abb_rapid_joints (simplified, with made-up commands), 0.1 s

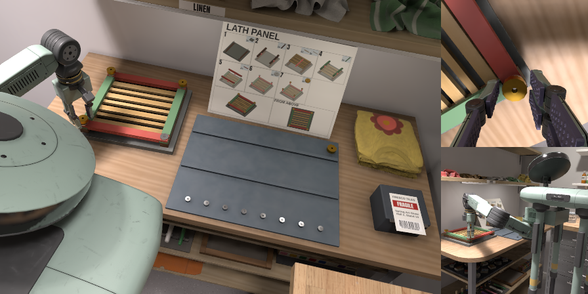R joints -96 111 72 112 64 98 94, 567 238 879, 0 0 -100, -91 42 0, 37. Torso joints 503. Base. Camera -45 -306 1682, 62 12 -77, 28 -96 8
MoveAbsJ [-96.1,111.3,72.2,111.5,63.6,97.7,94.3], v10, fine, tool0;
g_MoveTo 37.4;
Set_torso [502.7];
Set_base [0.0,0.0,0.0];

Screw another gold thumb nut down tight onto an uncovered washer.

MoveAbsJ [-96.2,112.1,72.5,111.4,62.9,97.2,66.6], v40, fine, tool0;
